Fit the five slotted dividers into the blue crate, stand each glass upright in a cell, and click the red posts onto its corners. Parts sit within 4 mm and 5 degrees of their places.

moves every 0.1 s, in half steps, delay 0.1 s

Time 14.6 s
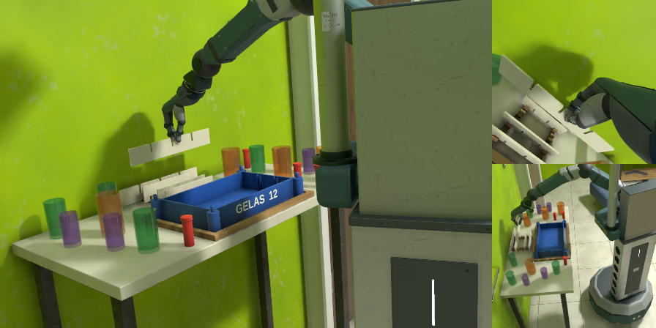C512 R449557613493600505425491565000t515540624i521553626m505554625e539473542

R571492434498500499500
R578500430
R579500428496500498500
R580504427
R576514429496502498500
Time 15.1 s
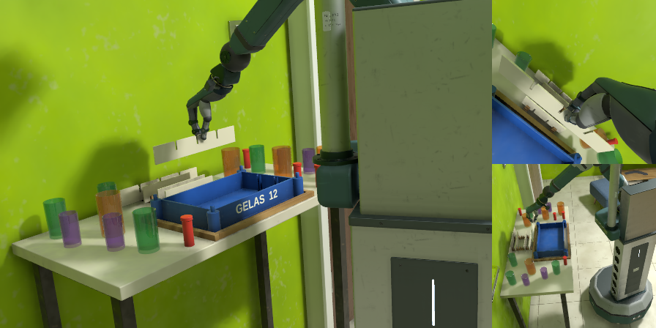C512 R470556595493600504425492565000t515540624i521553626m505554625e553457530

R563540441
R548564457
R527572476
R509564491
R502536496498500499500
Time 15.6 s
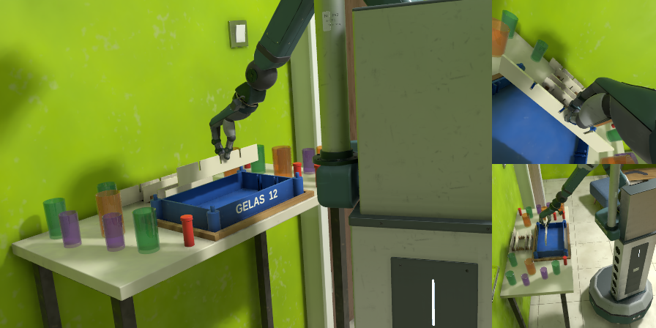C512 R481571585494600503425493566000t515540624i521553626m505554625e554456529

R500512500
hold
hold
hold
R498504499
R498512499
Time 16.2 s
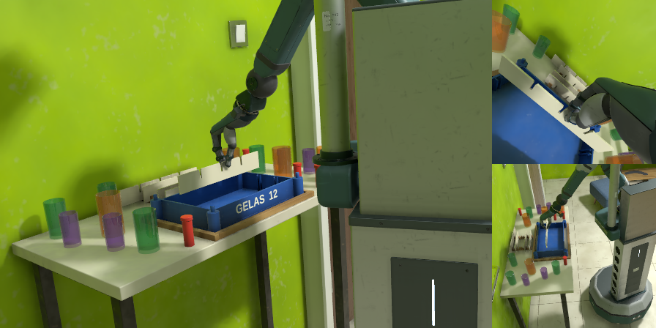C512 R480573585494600503425494566000t515540624i521553626m505554625e553457529

R497520501
R499522502
R500516500
R501512498
hold
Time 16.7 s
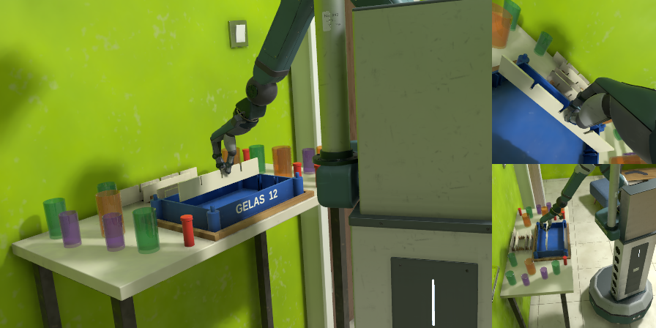C512 R480578585494600503425494566000t515540624i521553626m505554625e550459532

hold
R503500499502500501500
R503502499503500504500
R500502500503500504500
R500504500
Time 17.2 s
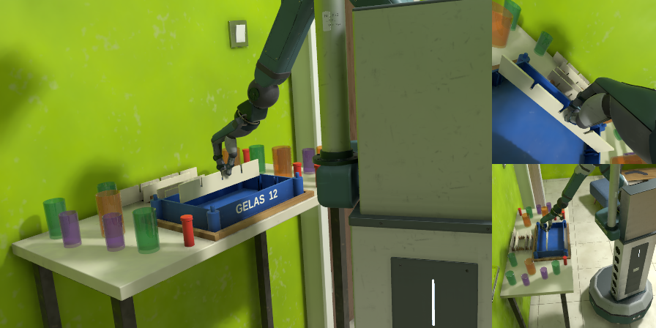C512 R480578585492600504425491566000t515540624i521553626m505554625e550459532

R501504498
R502504496
R501504498
R499504502
R499504502
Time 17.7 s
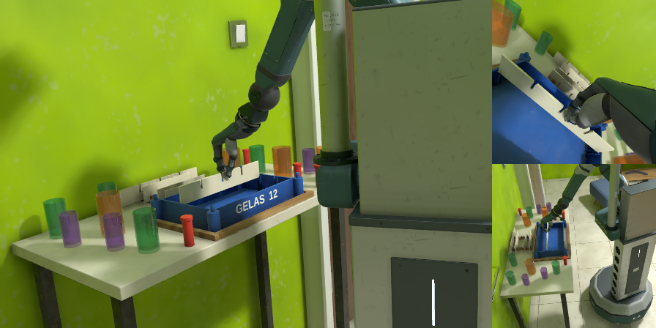C512 R480579585492600504425491566000t515540624i521553626m505554625e550460532

R503504499
R504506497
R500508500
hold
hold
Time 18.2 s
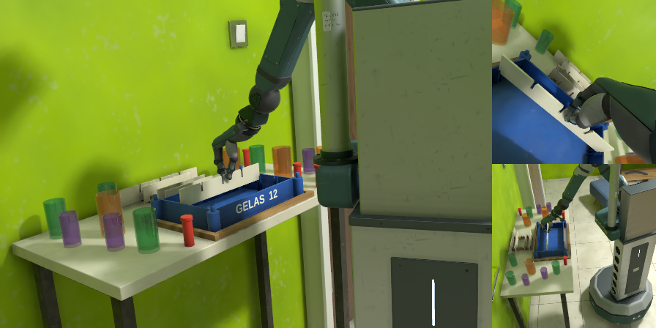C512 R480581585492600504425491566000t515540624i521553626m505554625e549461533

hold
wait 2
R500512500
R500524500
R500526500
R500524500
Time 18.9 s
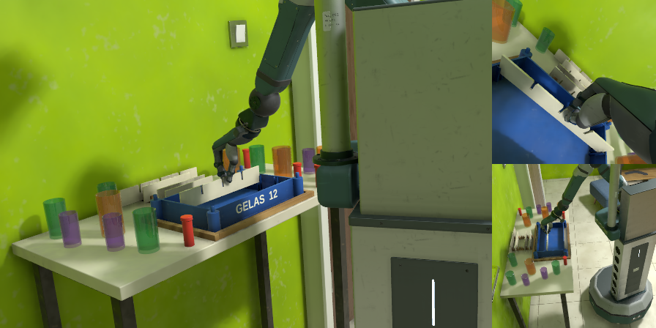C512 R480584585492600504425491566000t515540624i521553626m505554625e547463535

R501520498
R500518500
R500514500
R500510500
R500506500
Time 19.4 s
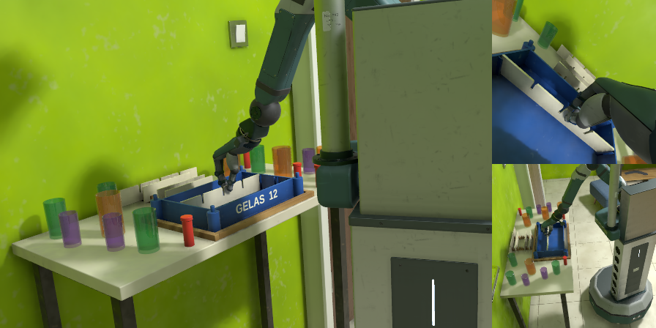C512 R480589585492600504425491566000t515540624i521553626m505554625e545465537

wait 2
Rt501510497i500493498m500497499
Rt499500500i500499500m500499500
Rt500498500i500502500m500502500
Rt500496500i499504500m500504500
Rt500494499i500508499m500507499
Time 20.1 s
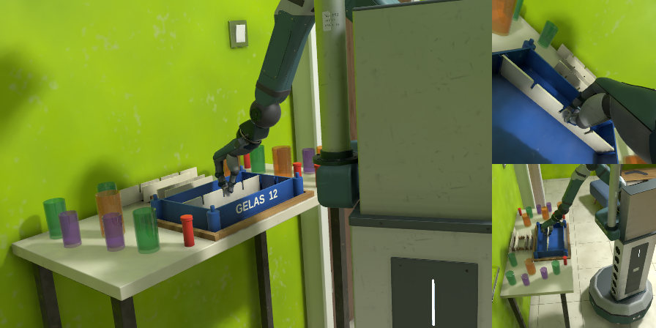C512 R480590585492600504425491566002t515538625i521555626m505555625e544466537

Rm500506500
Ri500504500m500503500
Rt501499500i500501500
R502486501
R503464499
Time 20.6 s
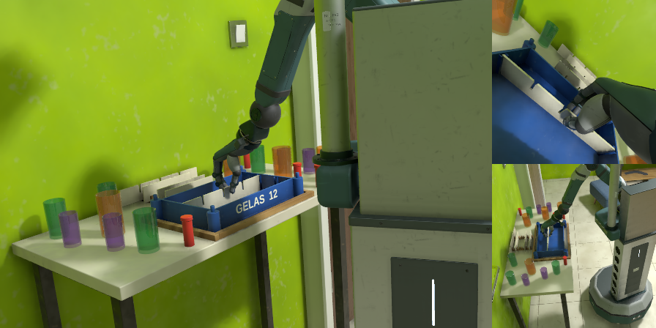C512 R480590585492600504425491566014t515532624i521561625m505561625e545465536

R501442498
R500426500
R500424500
R500430500
R500450500
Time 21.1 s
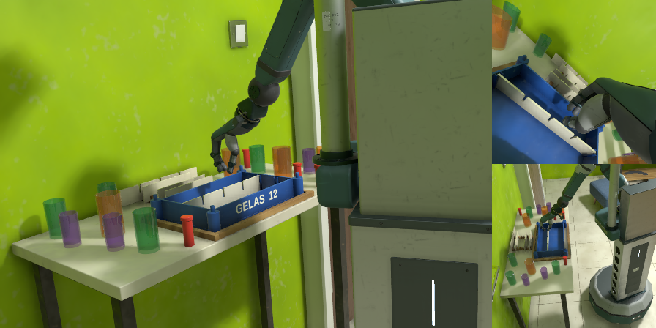C512 R480575585492600504425491566013t515533624i521561625m505561625e552458530

R500476500
hold
R500500500
hold
hold
R481486515t500502500i500499500
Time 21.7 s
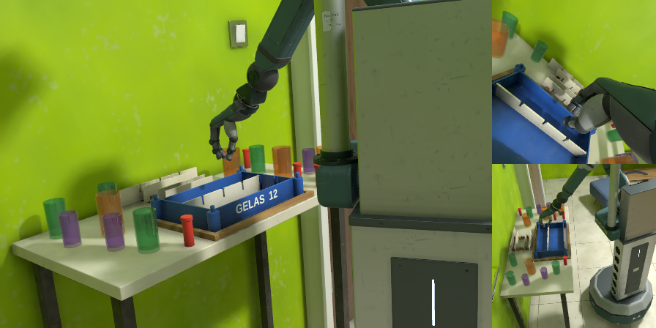C512 R480568585492600504425491566013t515533624i521561625m505561625e556455527

R461474531502500501500t501508498i500495498m500498499
R440480545t500503500i500498500m500499500
R428492555501498503500t501509497i500495498m500497499
R421500560503500504500t501512495i500492497m500495498
R420500562503500504500t499500500i500501500m499500500
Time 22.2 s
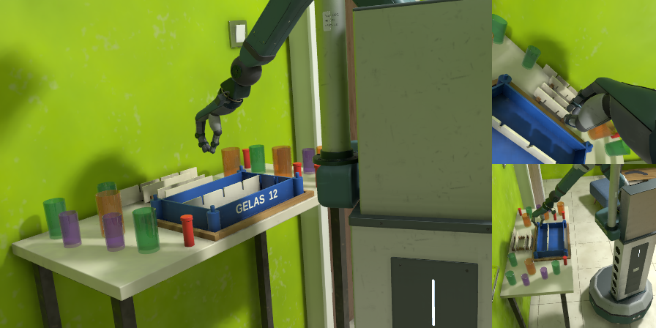C512 R469564594492600505425491565006t516538623i521558625m505559625e550460532

R423500561503498504500t500502500i500499500m500499500
R423500561t499494502i500503501m500503501
R421504560503500504500t499493502i500503501m500502501
R424510557504500505500i500504502
R435534550
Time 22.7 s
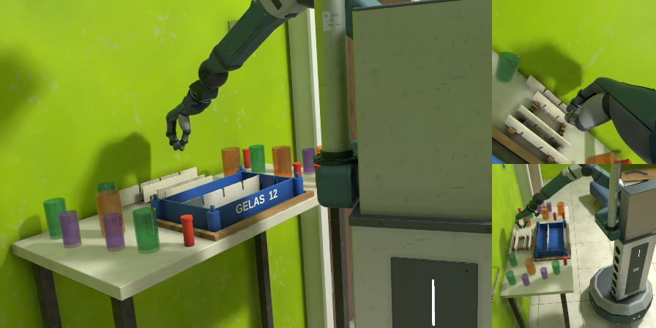C512 R445565612489599506425488565006t515537623i521558624m504559625e535479544

R451558537t500498501
R473566522
R491558509
R499534502
hold
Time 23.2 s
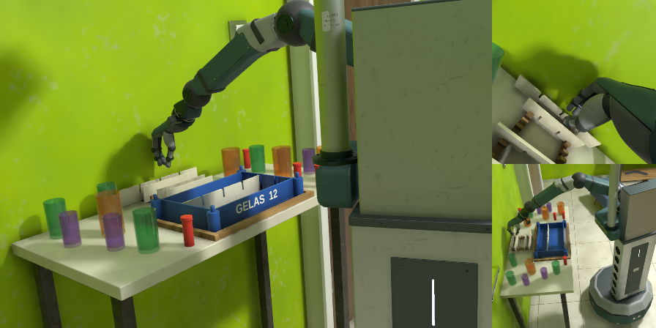C512 R436579619489599507425487564010t515534625i521560626m504559625e528493549

hold
hold
hold
hold
R502518501
R501534503
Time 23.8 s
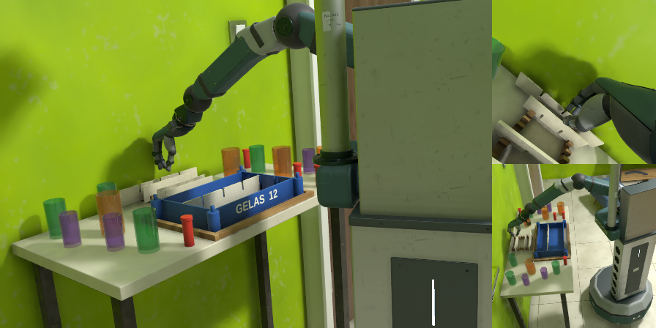C512 R436579619488599507425486564010t515534625i521560626m504559625e528494549

R501538503
R500532500
R500526500
R500524500
R500516500
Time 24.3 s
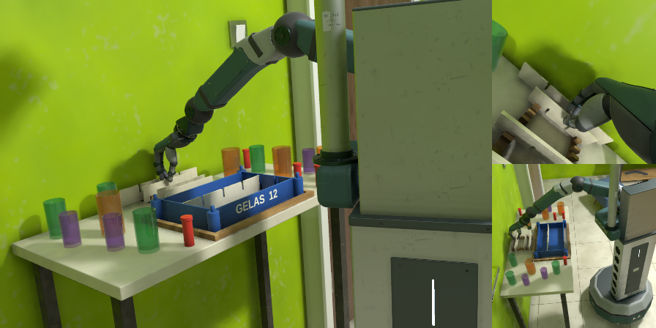C512 R436588619488599507425486564010t515534625i521560626m504559625e526499551

hold
hold
Rt500506500i500494500m500496500
hold
Rt500506500i500494500m500495501
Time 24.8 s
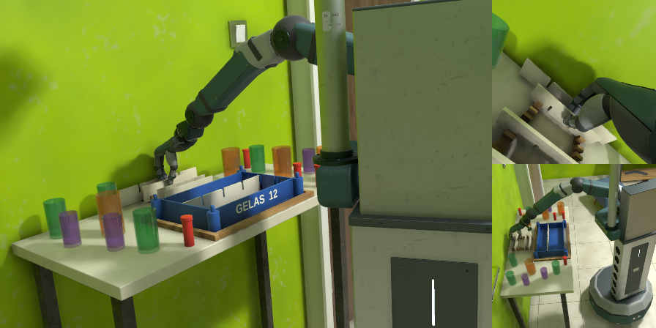C512 R436590619488599507425486564006t515536625i521557626m504558625e526499551

Rt500506499i500494499m500495500
Rt500500499i500498499m500495500
Rt501505498i500496498m500499499
Rt501510497i499494498
Rt501514496i499493498m500499498
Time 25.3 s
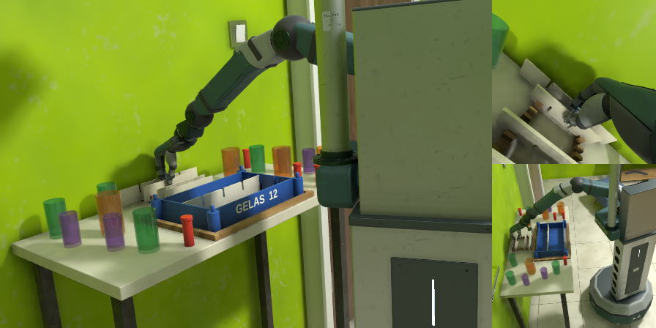C512 R436590619488599507425486564001t515538625i521554625m504554626e526499551

Rt501512497
Rm500497498
Ri500492497
hold
hold
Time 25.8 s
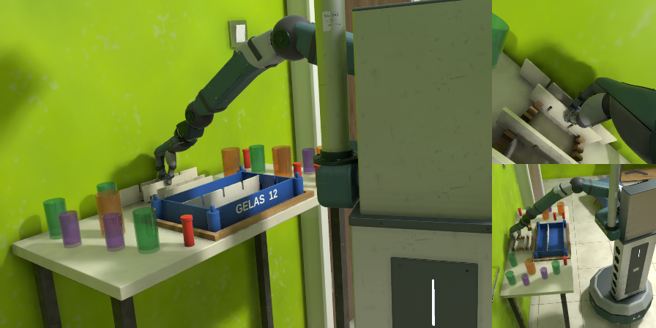C512 R436590619488599507425486564000t515540625i521554626m504555625e526499551

R503478499
R505458496
R513460489496500495500
R519478481491502491500
R523490478488502489500
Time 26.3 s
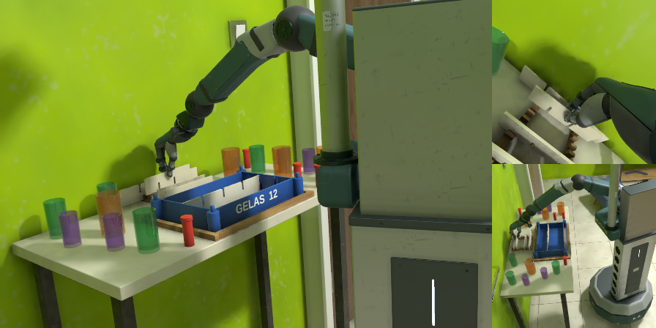C512 R438583617491600504425490565000t515540625i522554626m504555625e528493549

R522492480490500488500
R516496486493500492500
hold
R500500500
hold
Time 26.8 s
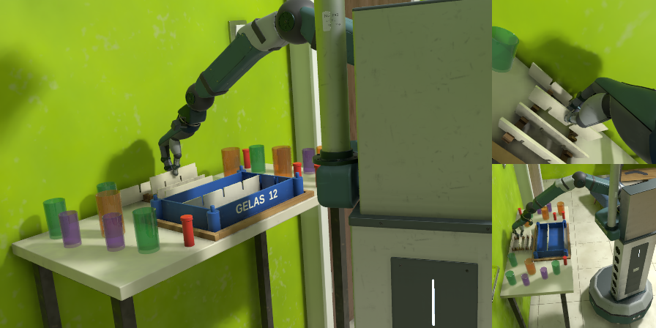C512 R442582614497600499425498566000t515540625i522554626m504555625e529491548

hold
hold
R502510501502504505500
R504518502503506511500
R502518501502506510500
R500514500
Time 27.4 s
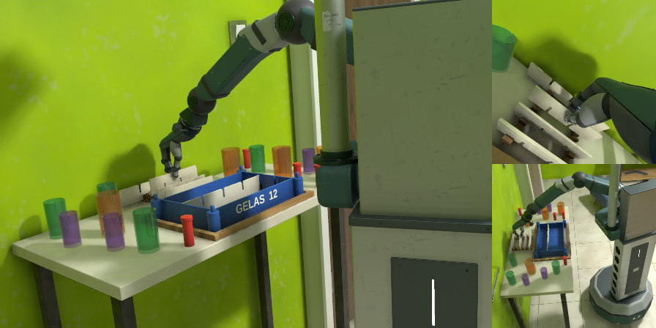C512 R442585614492600501427494568000t515540625i522554626m504555625e529491549

R500516500
R502514501
R502514501
R501514498
R500510500
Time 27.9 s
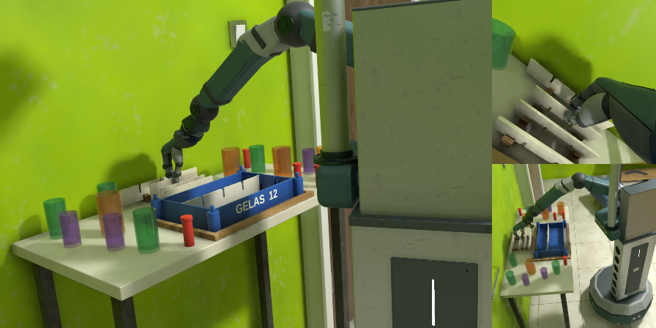C512 R442589614491600501427493569000t515540625i522554626m504555625e528493549

R500506500
hold
hold
R501502498t501508497i499494498m500498499
Rt500503499i500498499m500499500
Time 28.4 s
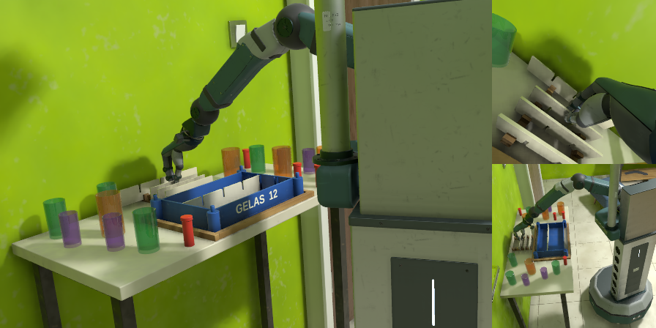C512 R442590614491600501427493568000t515540625i522554626m504555625e528493549

Rt500499500i500501500m500501500
Rt500497500i500503500m500503500
Rt500495500i500505500m500505500
R500500500t500493499i500507499m500507500
Rt500495499i500505499m500503500
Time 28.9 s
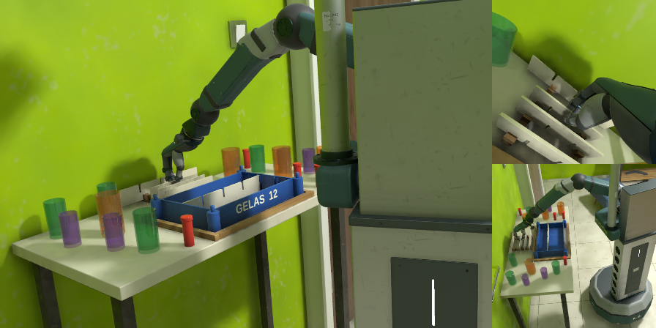C512 R442590614491600501427493568009t515535625i522558626m504560625e528494549

Rt501498500i500502500
R500496500
R500484500
R499470502502500501500
R496462507506498506500i499500500
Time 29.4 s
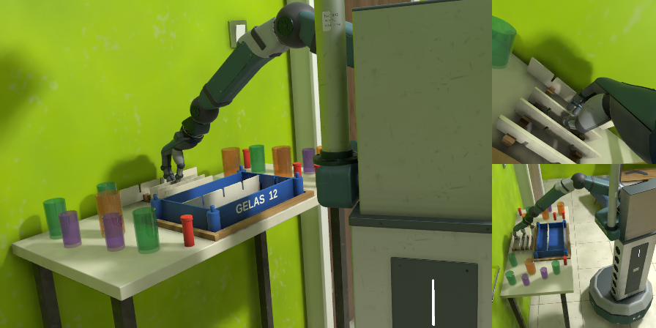C512 R442587614491600501427493568013t515533625i522561626m504561625e529492549

R493464512511498510500
R495478513518498517500
R495494513525498522500
R493498514527498526500
R492502516527498526500
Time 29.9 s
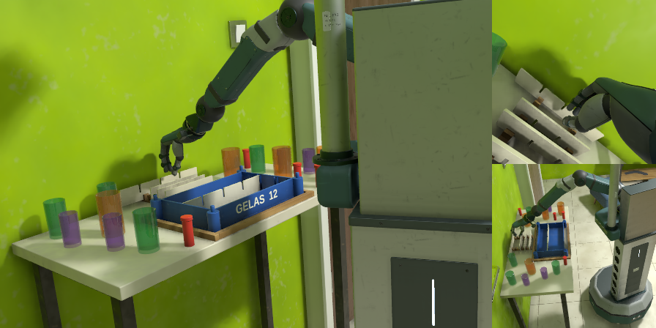C512 R439582619474595518429469564013t515533625i521561626m504561625e530489548

R492504519527498526500
R492502519525500525500
R493502517523500521500
R493502512518500517500
R496502507511500510500
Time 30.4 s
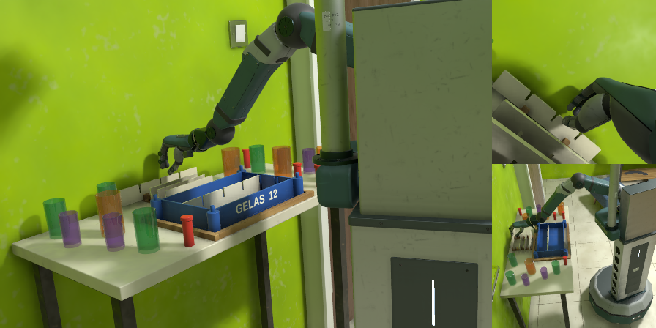C512 R436582624456582537438443553013t515533625i521561626m504561625e529494551

hold
hold
hold
hold
R495518509
R489534517499500497500
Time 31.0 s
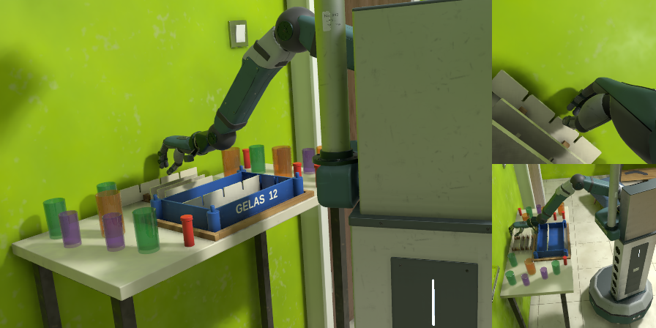C512 R436583625455581538439441553013t515533625i521561626m504561625e528497551

R487534516
R491526509500500500500
R495522504
R498520504
R499512502
